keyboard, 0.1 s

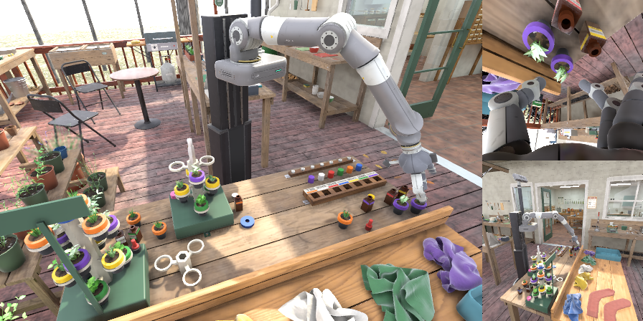R 673 637 722, 39 88 -26, 56 0 83, 63, tips 0 -44 175, 30 125 157, 0 42 178, -30 123 158. Base. Camera 1520, -1 55 83, 100 2 0

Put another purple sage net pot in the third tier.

> s1
